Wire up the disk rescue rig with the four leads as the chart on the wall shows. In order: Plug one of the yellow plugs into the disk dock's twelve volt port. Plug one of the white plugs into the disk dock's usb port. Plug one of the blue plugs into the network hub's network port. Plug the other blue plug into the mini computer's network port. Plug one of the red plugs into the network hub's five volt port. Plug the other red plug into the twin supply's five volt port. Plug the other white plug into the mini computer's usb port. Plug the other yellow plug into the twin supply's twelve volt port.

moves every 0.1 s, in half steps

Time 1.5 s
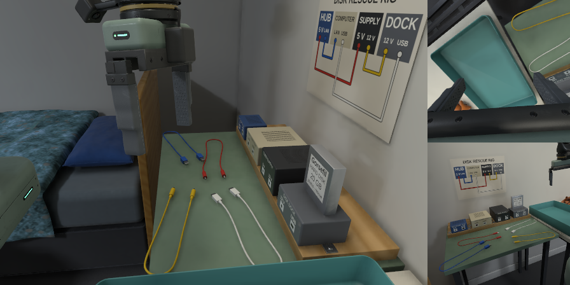C525 R482534332506599488534510594110e395443328

hold
B500505500
B500518500
B500534500
B500546500
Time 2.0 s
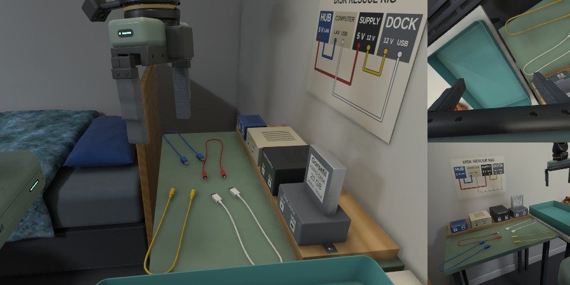C525 R480534342506599488533510594110e394443335

B501550500
B501547500
B500538500
B500523500
hold
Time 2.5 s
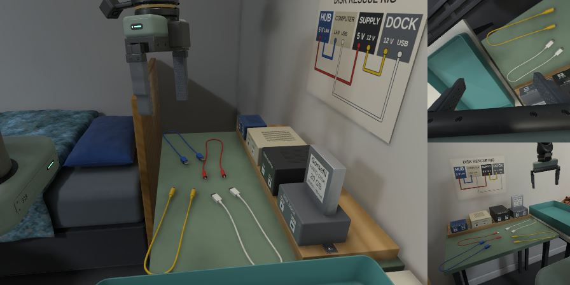C525 R478534362506599487533510594110e391443358

hold
hold
hold
hold
hold
R502514513501506502500
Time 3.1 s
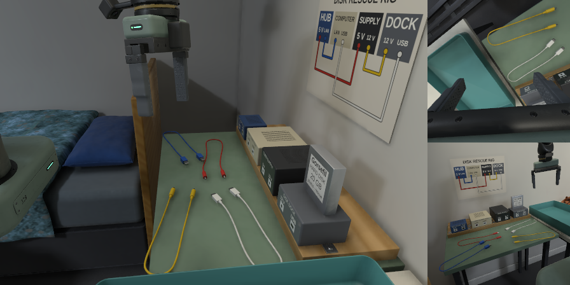C525 R478534361506599488533510594110e391443357

R502532528503512505500
R505546539504522507500
R507554548508532509460
R508560550509538511460
R506560550511542512460
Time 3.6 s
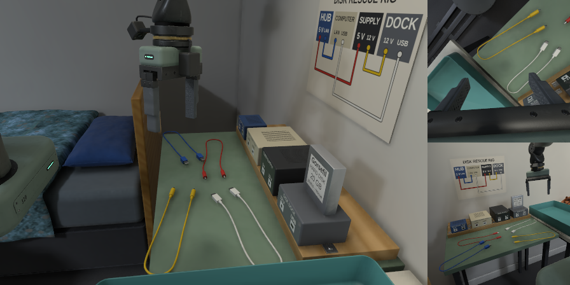C525 R480546372496600493554508584079e405448349

R506558552514546510460
R507556548516546509460
R507554546516546509467
R507554546519548508500
R506554545519548506500
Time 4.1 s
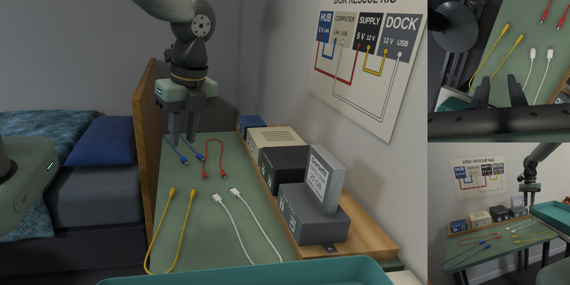C525 R481562386487599511585505553028e420456345

R506556545517548505500
R506558545518546503500
R506560545518546501500
R505562547519544499500
R506566550517540499500
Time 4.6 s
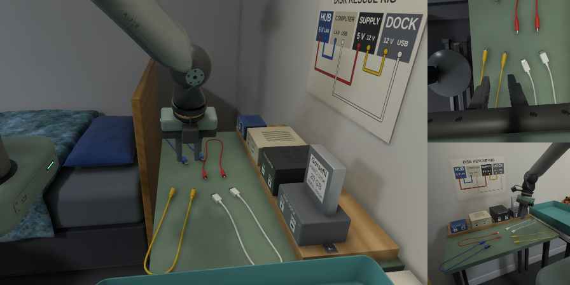C525 R483578399494594532599502512028e429463343

R507568546515534498500
R507566542511528497500
R504556530505516497500
R501540517
R500526506501500498500
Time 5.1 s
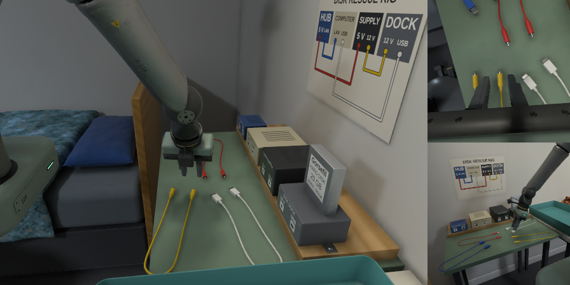C525 R484595408503592540600500492028e439471345

R501516502
hold
R500502500
hold
hold
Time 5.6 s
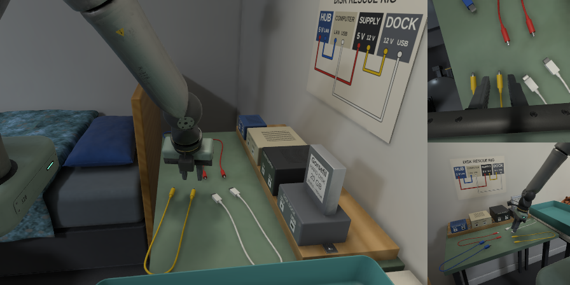C525 R484597408504591541600500492028e441473345

R499518496
R500538494500502500500
R501548496
R500546500
R500536500
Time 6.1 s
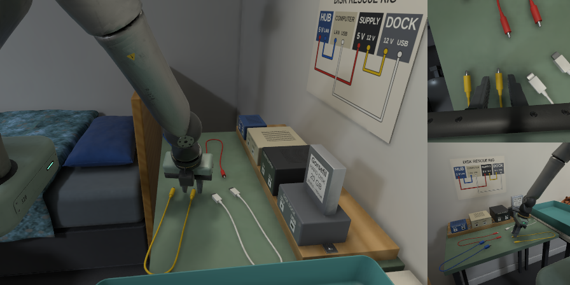C525 R484607408504591541600500491028e446479345

R501522498
R500510500
hold
hold
R500500500500500500472
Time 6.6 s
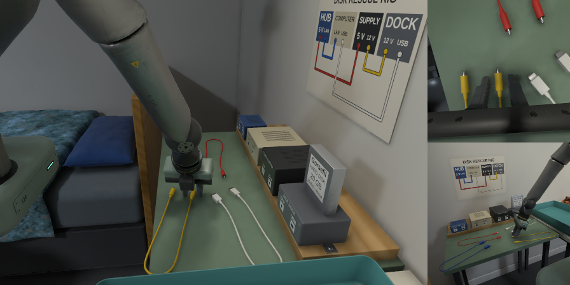C525 R484609408504591540600500491028e448481345

hold
hold
hold
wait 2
R502478499500504500500
R506456495500510500500
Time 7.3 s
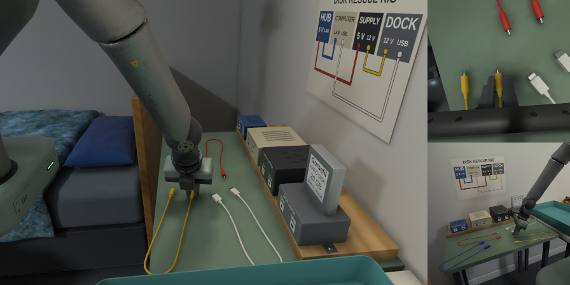C525 R484607408504591541599500490010e447480345

R518444487500522500500
R531446478500536500500
R542458471500546500500
R550472465500552500500
R553482461500556500500
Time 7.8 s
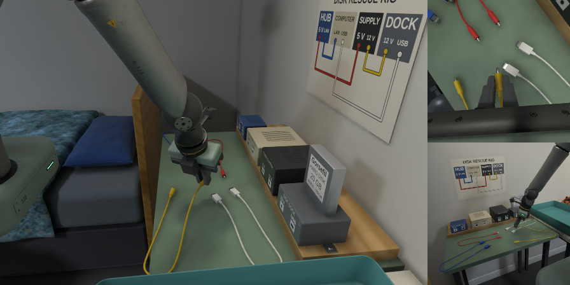C525 R493595401518591536590500456010e438469348

R550488463500558500500
R548494464500556500500
R550498463500556500500
R551500461500556500500
R553500461498556499500
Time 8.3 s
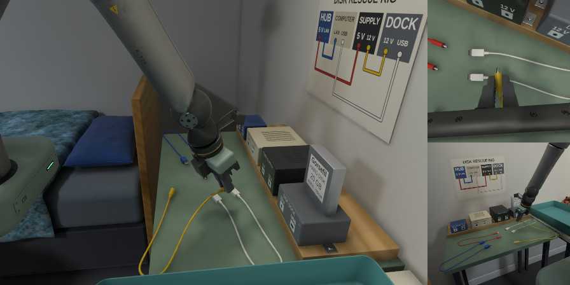C525 R507593391534591523554501416010e438466359

R553504459498556499500
R558508459498552499500
R559516461498540499500
R555522470500528500500
R542518483500516500500
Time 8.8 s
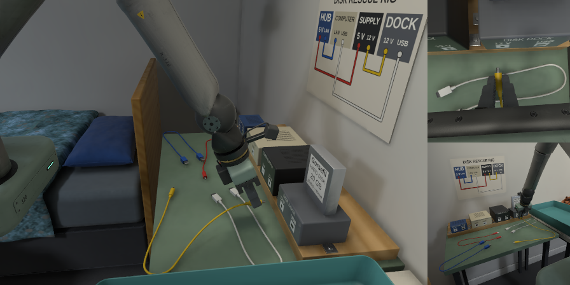C525 R523597381540591506515500401010e445471374

R531510494
R518504501
R511500499
R504500499
hold
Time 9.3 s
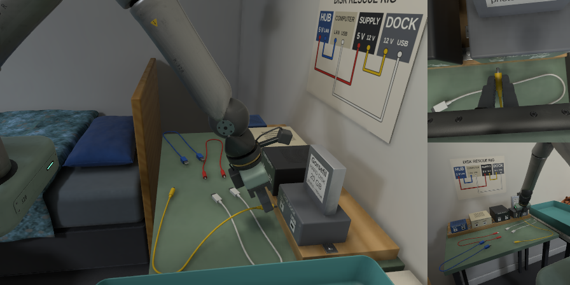C525 R528598380540591505512500401010e447474376

hold
hold
R508500502
R514498502
R514498502
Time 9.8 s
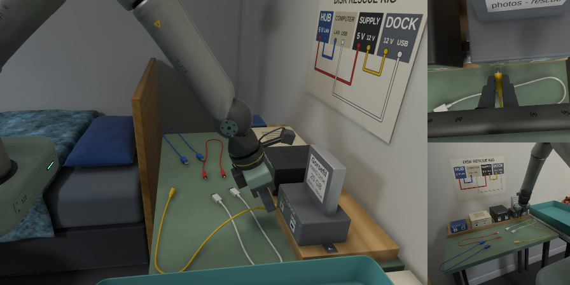C525 R530598380540591505512500401010e448475376

R512498501
R514500502
R518500503
R524500503
R528500504499500496500
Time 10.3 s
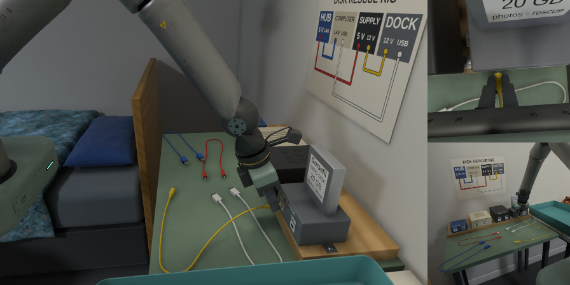C525 R532598381538592505512500401010e449476377

R528500504
R522500502500500492500
R522500502501500490500
R520500502501500488500
R514500502500500492500
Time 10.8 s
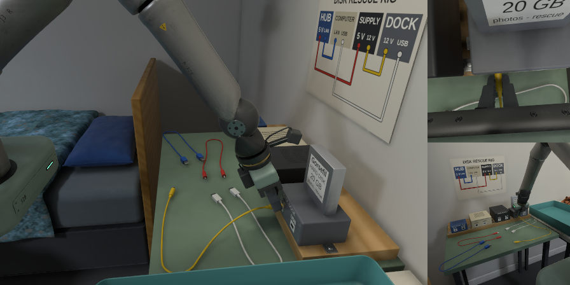C525 R533598381541591505513500401010e450477377

R504500501501500498500
R500500500500500500500
R496498499
R496498501499500502500
hold
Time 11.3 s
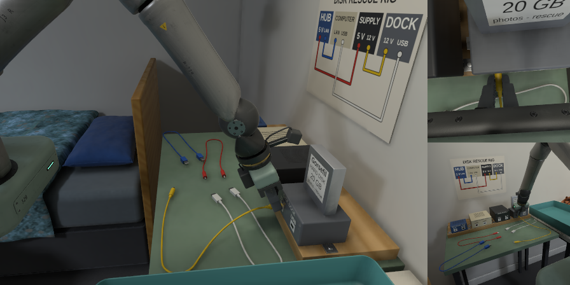C525 R533598381541591505512500401010e449476377

hold
R496500501500500500522
hold
R498498499
hold
hold
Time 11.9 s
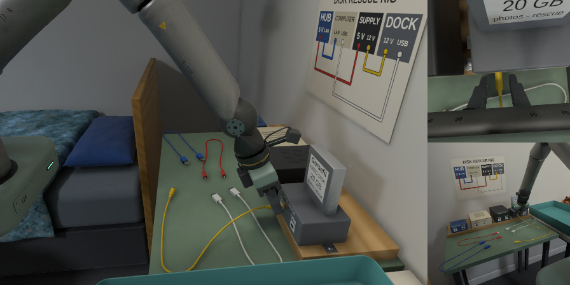C525 R533598381541591505512500401032e449476377

hold
R493480504500496500500
R487462509500490500500
R478464519499474502500
R473476528499456504500
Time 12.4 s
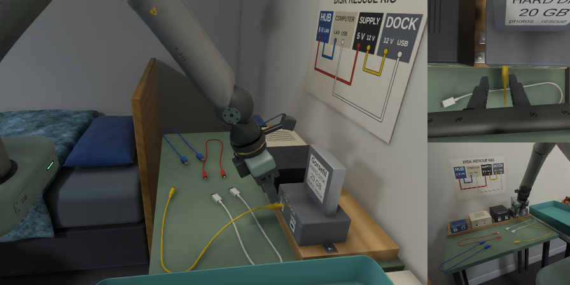C525 R530592383540591509522500402032e445472374

R473484530499442504500
R475490530499436504500
R477496531499436504500
R478498531499436504500
R480500532499436504500
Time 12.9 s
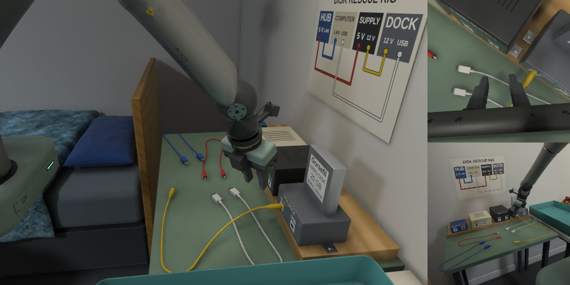C525 R522589392524593528576500436032e444472359

R483500530499436502500e512522472
R485502531498434501500e516524482
R485502531498434501500
R483504530498436501500
R483506530498436501500
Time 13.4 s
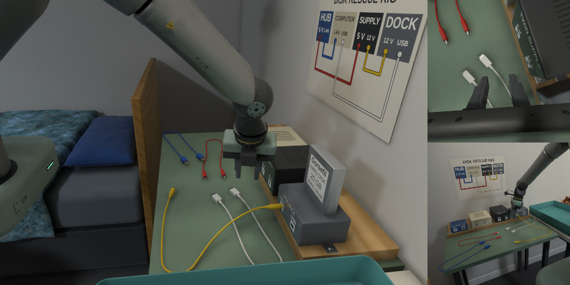C525 R517590401503594534600500492032e449479353

R482510534496436501500
R482514534496438499500
R482518534496442499500
R483524530498450499500
R486530525498466499500
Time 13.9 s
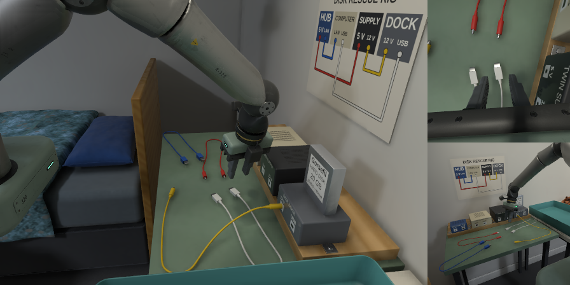C525 R513595409486595528590500544032e455487356

R492528514498482499500
R496522507
R499514504
R499508502
hold
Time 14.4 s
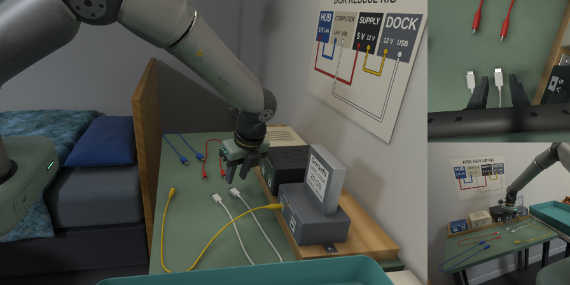C525 R512599411485595527587500549032e457490358

hold
hold
R499508498504506501505
R499516498507512504500
R501522496511516505500
R502524499513518506500
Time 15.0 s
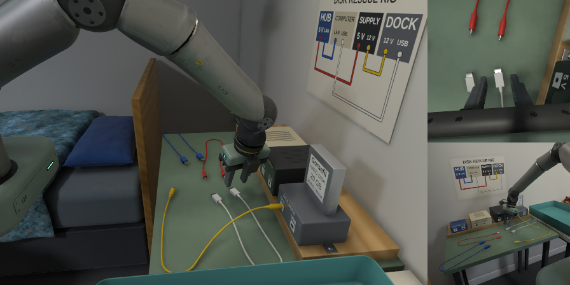C525 R512602411485593532591500542037e458493355

R499528498509516505500
R500528500506510502500
R500522500
R500516500
hold
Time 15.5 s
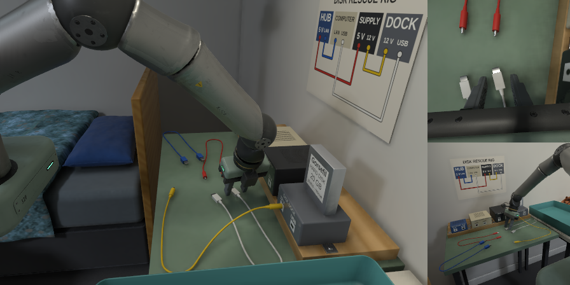C525 R512608410486591538594500534037e460498352

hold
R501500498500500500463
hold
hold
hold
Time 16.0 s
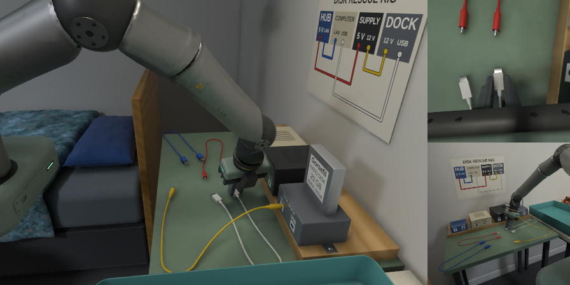C525 R512609410486591538594500534014e460498352

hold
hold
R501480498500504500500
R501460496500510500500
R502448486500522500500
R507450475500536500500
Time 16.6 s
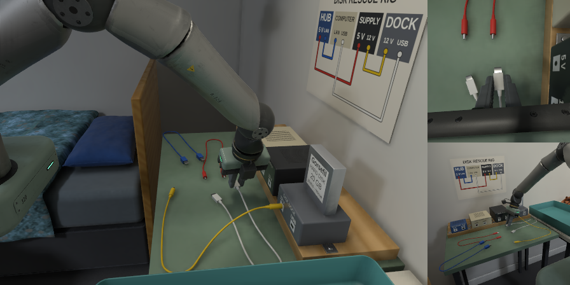C525 R512601408491591540598500522015e457492351

R511458464500548500500
R510468457500554500500
R512478451500556500500
R512486451500556500500
R511492453500556500500
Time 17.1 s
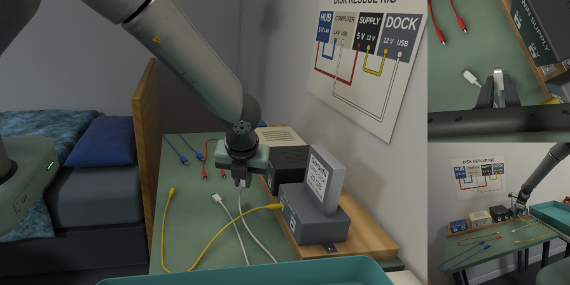C525 R516594396512591539596500471014e448480347

R511492455500556500500
R513494454500558500500
R513498456500558500500
R511500453500558500500
R512500451498558499500
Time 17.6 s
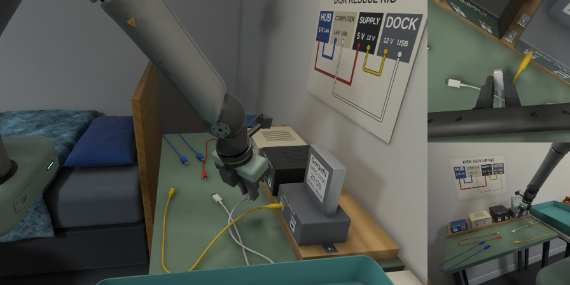C525 R519593383531591527566500425014e443472351

R514500452498556499500
R514502452500556500500
R516506446500554500500
R519510443500550500500
R523516448498540499500
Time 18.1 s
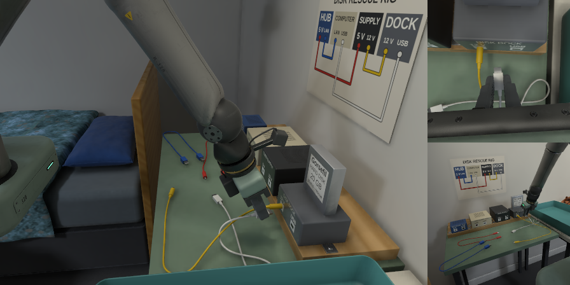C525 R524594369540591509521500402014e443470361

R525520457498526501500
R526516474500514500500
R522510490
R517504499
R510502501
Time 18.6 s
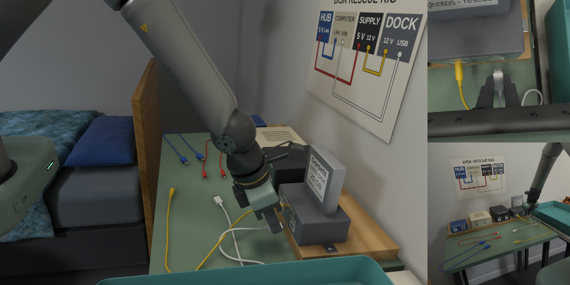C525 R529597364541591505512500401014e447475364

hold
hold
hold
hold
hold
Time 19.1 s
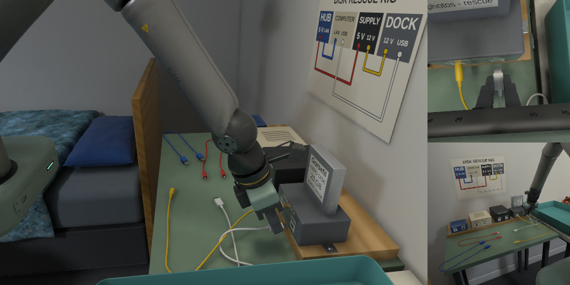C525 R530597364541591505512500401014e448475364

hold
hold
hold
hold
hold
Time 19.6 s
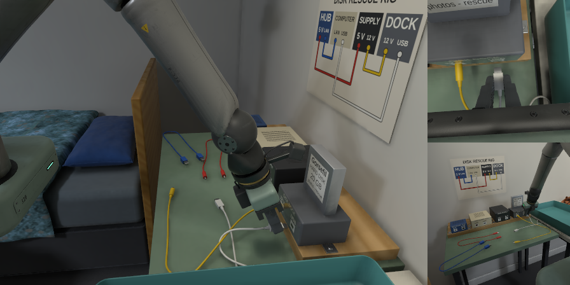C525 R530597364541591505512500401014e448475364

hold
R508498500
R515498500
R516500501
R514500502
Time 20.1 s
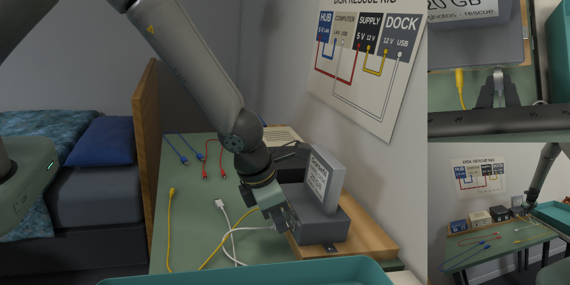C525 R532597364540591505512500401014e449476365

R514500502
R518498501
R525500501
R530500503
R532500503
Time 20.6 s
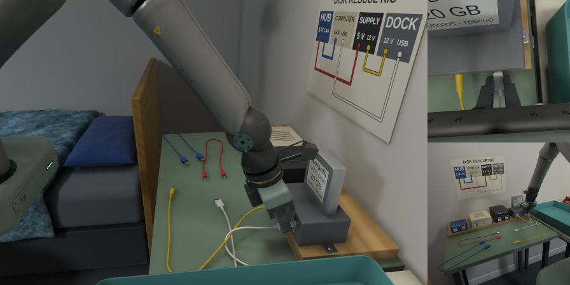C525 R535597365538592505512501401014e450478366

R530500505
R526500503500500492500
R524500503
R516500501
R508500500
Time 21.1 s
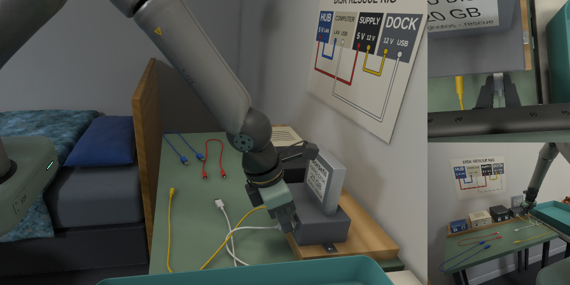C525 R535597365539592505512500401014e450478367

R502500501499500496500
R498498499
hold
hold
R498498499500500500517
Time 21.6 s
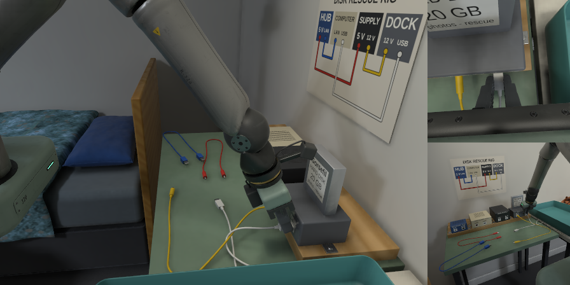C525 R535597365541591505512500401020e450477366

hold
hold
hold
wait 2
R492482512
R482466526500504500500
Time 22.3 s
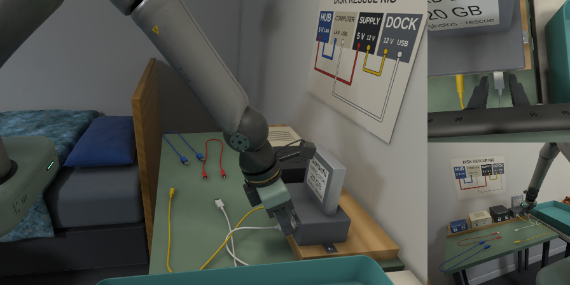C525 R534596365541591505512500401031e449476367

R464466552500512500500
R453476574500520500500
R450486587501526498500
R450492592501530498500
R453498590498534499500
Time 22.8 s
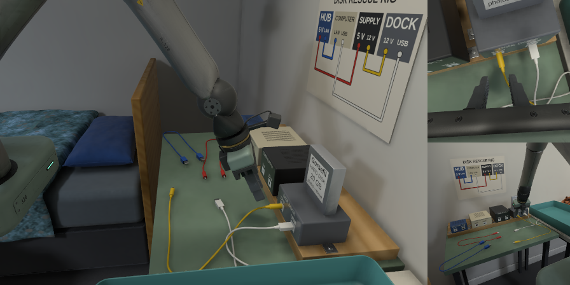C525 R522590385542591498493501400031e439467390

R455498589498536499500
R457500590498538499500
R457500590498540499500e429540652
R459500592499540498500e423552644
R459500590499540498500e419560628
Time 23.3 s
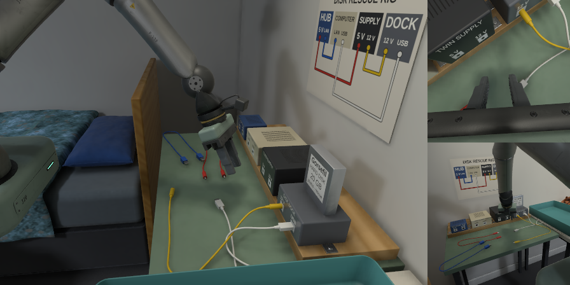C525 R510590409539590482457500410031e421475430

R459500590499540498500e420568612
R461502593499540498500
R461504593498540499500
R459508592498538499500
R458510594498538499500
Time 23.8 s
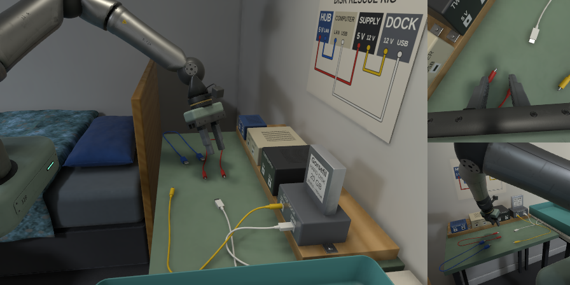C525 R498590434530589467427500432031e401494454

R458512594500536500500
R459518592500530500500
R460524586498524499500
R468526568499516498500
R479526544501510498500e488532513
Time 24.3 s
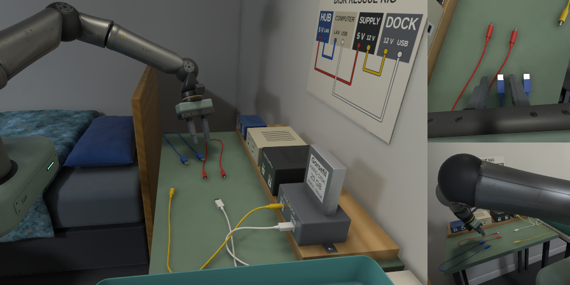C525 R487595457522589459412500453031e393508462

R489522524502504501500e496522507
R497516512
R499508504
hold
hold
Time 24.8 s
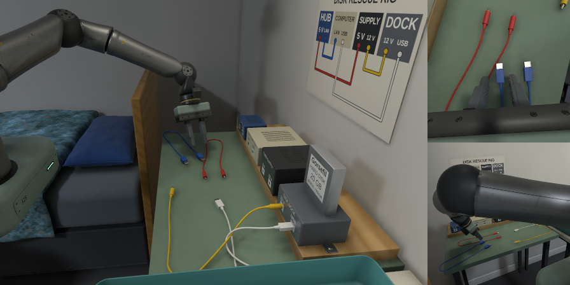C525 R485599461521589459411500454031e393512463

hold
hold
R503514490500502500491
R504530485
R504538487500502500500
R500538494500502500500
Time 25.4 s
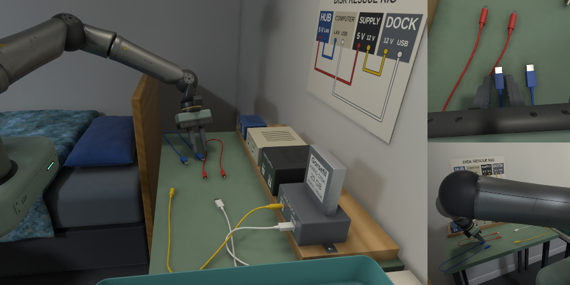C525 R486605458520589459410500456022e394514464

R499530498
R500520500
R500510500
hold
hold
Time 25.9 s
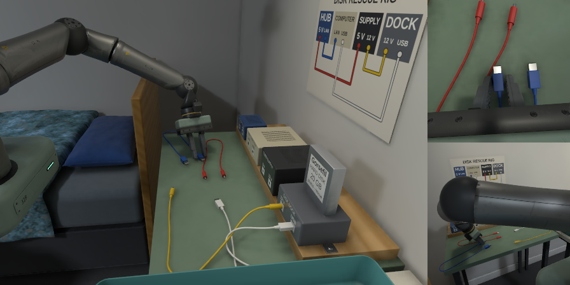C525 R486609458520589459410500456022e395517464

R501500502500500500477
hold
R500500500
hold
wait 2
R502478501500496500500
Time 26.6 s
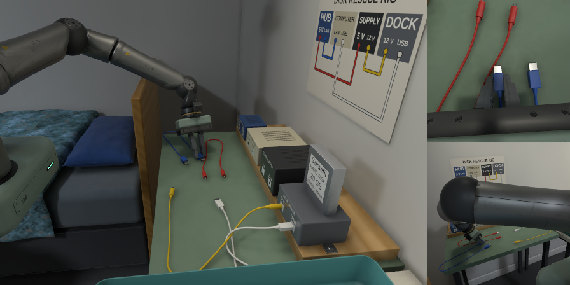C525 R486609458520589459410500456014e395517464

R505456504500490500500
R509444511500474500500
R517446520500460500500e481456492
R527456529500448500500e488460490
R534470535500442500500
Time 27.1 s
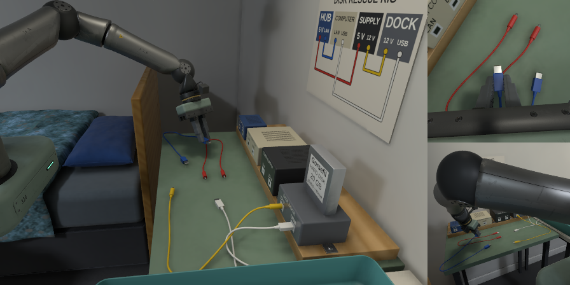C525 R491596464533589468431500428014e392506462

R534482539500440500500
R534488541500440500500
R536496542500440500500
R538500542500440500500
R539504545500440500500
